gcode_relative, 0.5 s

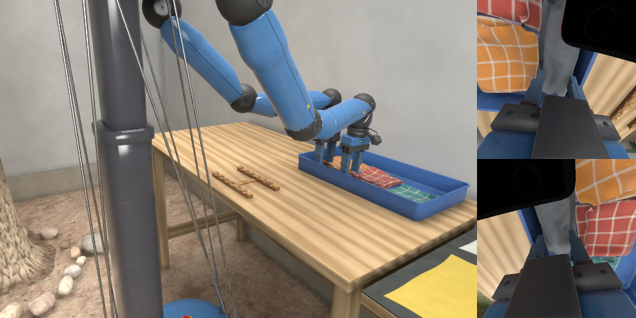R 605 -103 61, -4 5 -100, 100 1 -4, 46. L 606 17 60, -4 -3 -100, -100 -1 4, 47. Base. Camera -333 -836 478, 52 79 -32, 84 -54 1

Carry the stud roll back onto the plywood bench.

T1 G91 G1 X-1.5 Y1.3 Z-15.5 A-0.5 B0.7 C0.0 S46.1
T2 G91 G1 X-1.2 Y0.1 Z-15.7 A0.1 B0.8 C0.0 S46.9
